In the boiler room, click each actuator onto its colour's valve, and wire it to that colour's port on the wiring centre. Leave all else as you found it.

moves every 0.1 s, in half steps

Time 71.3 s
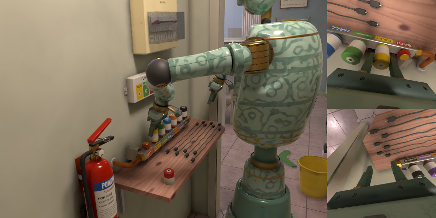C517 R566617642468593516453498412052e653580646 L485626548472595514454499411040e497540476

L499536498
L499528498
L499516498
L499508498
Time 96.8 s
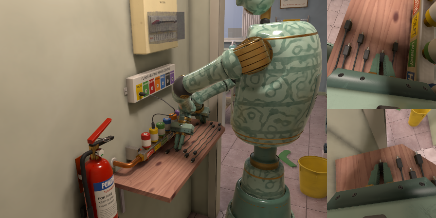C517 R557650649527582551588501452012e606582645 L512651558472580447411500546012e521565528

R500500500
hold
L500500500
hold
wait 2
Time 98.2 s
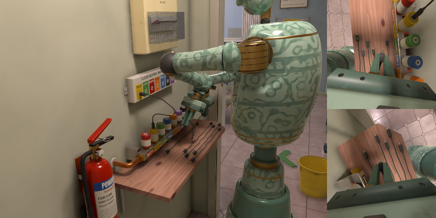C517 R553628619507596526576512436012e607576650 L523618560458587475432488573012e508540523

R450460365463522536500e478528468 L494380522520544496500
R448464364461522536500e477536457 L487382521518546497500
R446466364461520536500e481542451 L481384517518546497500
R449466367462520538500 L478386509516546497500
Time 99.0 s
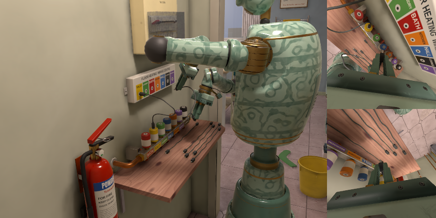C517 R533613566457588478551504414012e601592629 L515572558459587526490467594012e497522489

R440456397466514543500 L462426447521546513500
R421460423470516541500 L448450455525546513500
R394472472475516537500 L430490474525540513500
R376484514482514529500 L417526494525536513500
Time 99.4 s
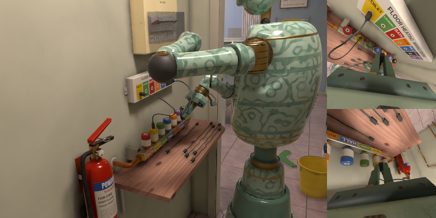C517 R519606553436570469542499409012e599597619 L506565551463579549517454587012e500532458

R374492546488512523500 L415550510523530514500
R387496555493512518500 L421554514523524512500
R417502545495510513500 L440542513517516508500
R447506529498506510500 L458528509511508506500
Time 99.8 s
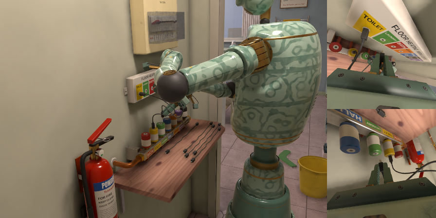C517 R495605563425559471534497406012e593594620 L490575553469568567536443574012e507545445

R476506515 L478514505
R492502508501502502500
L499500498500500500500
hold
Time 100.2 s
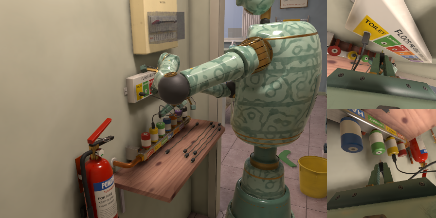C517 R493606564423558472533498406012e593594620 L488576554469566568537443573012e508546445

hold
R500506500 L495500504
R500512500 L488500507
R502516499 L486498508
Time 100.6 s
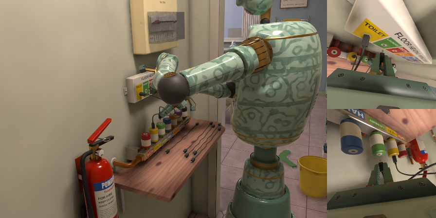C517 R493607564423558472533498406012e593594620 L487576555469566568537443573012e507546445

R502516499 L486498508
R503514501 L490498507
R501512502 L489500505
R500510500 L491500504
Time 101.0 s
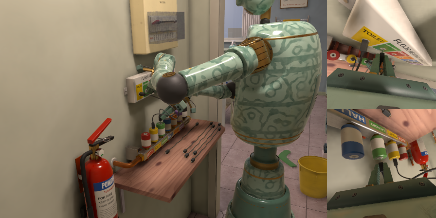C517 R493610564423558472533498406012e594595619 L484576556469566568537443573012e506547447

R502512499 L490498507
R502516499 L486498508
R502524499501500497500 L477498512502498504500
R500536500503500492500 L464500518505496507500
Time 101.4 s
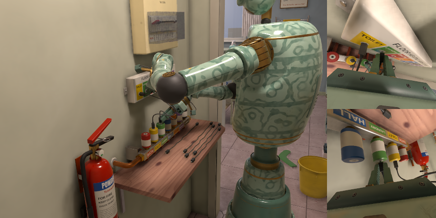C517 R493612564423557472533499406012e595595619 L483576557469567568537443573012e506547448

R500546500503500488500 L454500524506494508500
R500544500 L456500523
R500534500 L464500518
R502518499501496491500 L480500509502496506500
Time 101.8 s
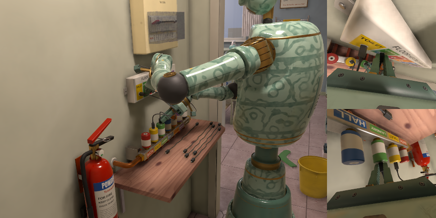C517 R493613564422557473532500405012e595595618 L482576557469566568537442573012e505547449

R502502499498496494500 L496500500501500502500
R502500499498498496500 L499498498500500500500
R501498502 L500500500
R501498502
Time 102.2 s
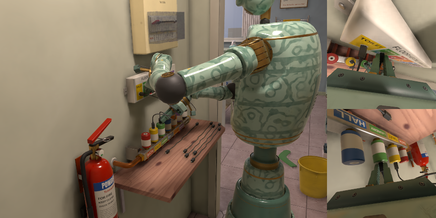C517 R493613564423558471534498406012e595595619 L482576557469566568537442573012e506547448

hold
R501498502500500500512 L500500500500500500512
hold
hold
hold
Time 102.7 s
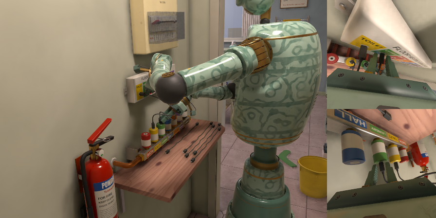C517 R493613564423558471534498406024e595595619 L482576557469566568537442573024e506547448

R503500501 L502496499
R515496504502500499500 L507486491498498501500
R534494507505498496500 L515474478497496499500
R564492503507492491500 L532458462492488497500
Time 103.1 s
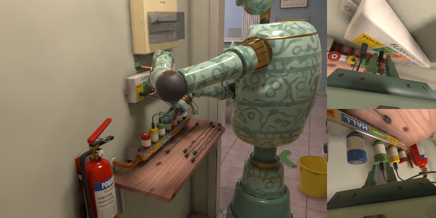C517 R498612565425560472535499406024e597595620 L484573554468567567535443574024e506545447

R590492492512488486500 L550446450486482493500
R608496469516482482500e524502516 L568446447478474485500
R616502450519478479500e512504502 L578456449472470480500
R611510454524478474500e502504495 L583476455467468479500
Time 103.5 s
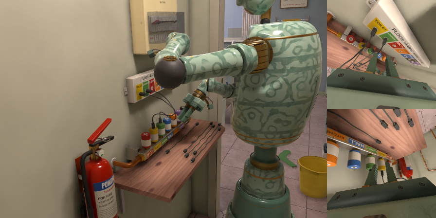C517 R520612558437572471547505412024e602596624 L498563544465580549514453587024e505535446

R603514475526478474500 L584496462465466480500
R585522511529478472500 L584528473465466478500
R569530544532478469503 L584558483463466479505
R553538573537478469500 L579586492464468483500
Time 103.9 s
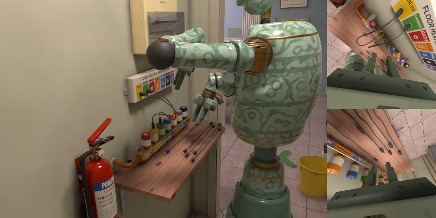C517 R536618562457588480561512422027e602595626 L515570539468593519487476596029e499523461

R545542594537480469507 L572604500468468486515
R547544604538480471500 L560614503473468492500
R551544609536480472511 L552618504478466499522
R556542611536480473500 L541622504483466505500
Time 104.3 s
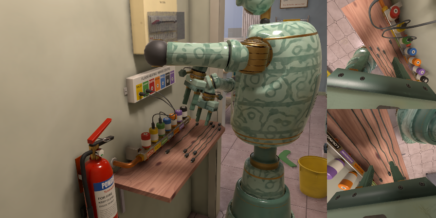C517 R546627584477597500574518435045e604589636 L526594539470595494464494593065e496525486

R558542610535482474507 L531624506484468509513e511568602
R551540609535482474500 L519624509487468514500e518576592
R541538606532482473500 L513622510490470517500e530582585
R526534606532480473500 L504622514492470523500e538584577
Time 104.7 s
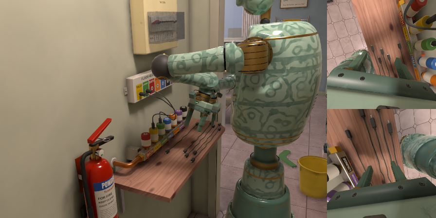C517 R555634603491598518584518448052e610584645 L530617540464591479446498584079e500540507

R514530607532480473500 L493620518493472525500e544584568
R496526608534480472500 L469606524492470521500e542578547
R481522608535480470500 L444586531488470514503
R468518597534482472500 L423556533487470506500
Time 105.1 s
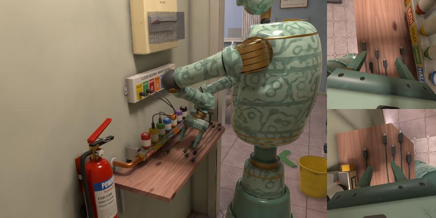C517 R554641628508590544594508466052e608580647 L522641546457581461428495570081e509556518

R463512581529484477500 L414530533488474498500
R470508557521488482500 L429512526494482496500
R478504535513492490500 L452504516496488495500
R489502516507496497500 L475498508
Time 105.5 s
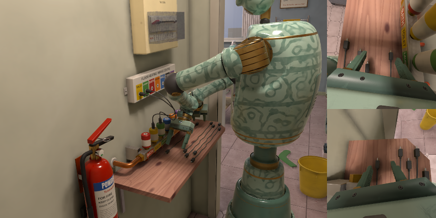C517 R549643639514582556597501474052e602580645 L509644551464580452420500560082e512560520

hold
hold
hold
hold
hold
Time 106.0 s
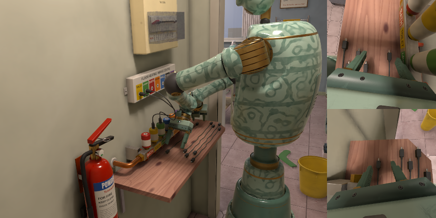C517 R548643639513582556597502474052e601580644 L508644551464580452420500560082e511560520

R501508508 L495508493
R504518515500498500500 L492518486
R504524515 L491524484
R504524509 L493524490
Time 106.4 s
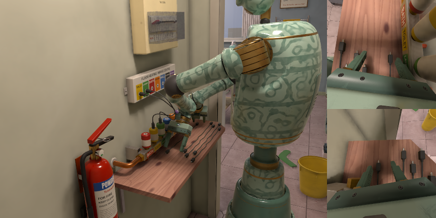C517 R549647642513581557597502475052e602580645 L507648549464580452420500560082e511562518

R502524506 L495524493
R502520504 L498522494
R501512502 L499512498
hold
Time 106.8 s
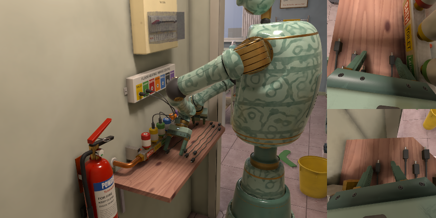C517 R549649643512582556597503475052e603581644 L506651548464580452420500560082e513565518

hold
R504506500500500496460 L500500500500502500460
R504504500500500496460 L500500500500502500460
R504504500502500495460 L500500500500500500460
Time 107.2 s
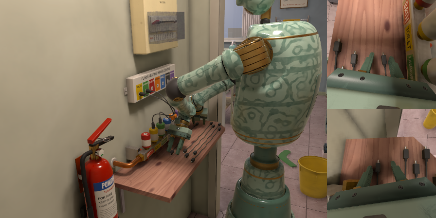C517 R549649642512582556597503475052e603581644 L506652548464580452421500561027e513565518

L500498500500500500460
L500498500500500500476
R503506501501500497478
L500500500
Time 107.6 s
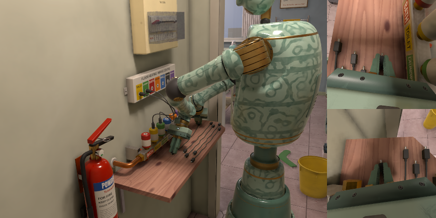C517 R549649643512582556597503475012e603581644 L506651548464580452421500561012e513565517

hold
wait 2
L500500500500500500510
hold
hold
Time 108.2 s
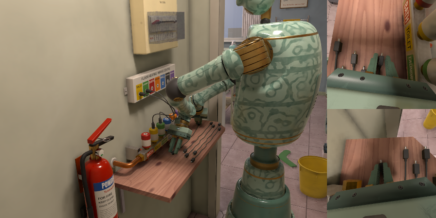C517 R549649643512582556597503475011e603581644 L506651548464580452421500561022e513565517

hold
L502500504
L506500508
L507498510
L505498507
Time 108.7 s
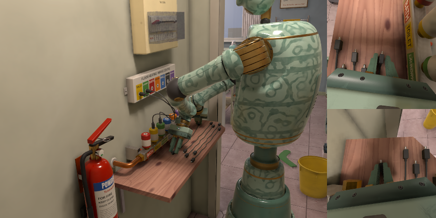C517 R549649643512582556597503475011e603581644 L507651549464580452421500561022e513565518

hold
hold
L500500500500500500478
hold
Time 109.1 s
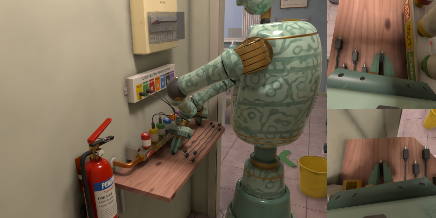C517 R549649643512582556597503475011e603581644 L507651549464580452421500561013e514565519

hold
hold
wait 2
R509488496 L506486499
R515468489500500500500 L516472497502498499500
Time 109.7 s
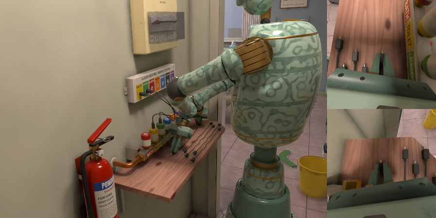C517 R549649642512582556597503475011e603581644 L508651549464580452421500561012e513564519

R515436474496494506500 L541466493511492500500
R515414459492486512500 L564472492520484500500
R508402449489478516500 L583486495530474500500
R502404445487472516500 L590496501539468499500
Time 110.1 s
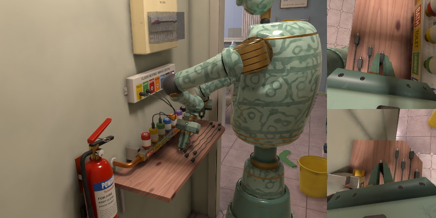C517 R552633635500585553598509484011e608577650 L519645548468586460415492552012e509560516

R495412443486468517500 L587486504542466497500
R488424442486468519500 L576466511543468494500
R481438441486466519500 L560438518543468494500
R476452439487464521500 L545418524544468496500
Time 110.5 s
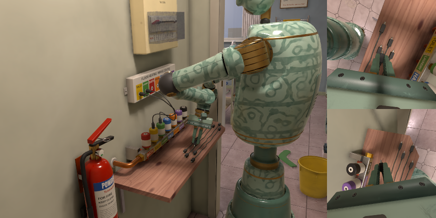C517 R550617623478588542597522506011e610572654 L535639550477596482405482526012e505557510

R469460437487462521500 L529408527544468496500
R463462435486462523500 L514406527544470496500e475464456
R456462434486460523500 L494410527544470496500
R454460433489460524500 L478418529544470496500
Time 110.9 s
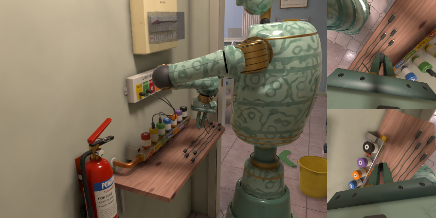C517 R544610612457586527590536526011e610573654 L539622555480598505402480502012e500549502

R455454437491462524500 L463436531546468500500
R459446439491464525500 L455452532545468504500
R463440444491466525500 L450468530543468510500
R468436446491468525500 L446480532543470514500
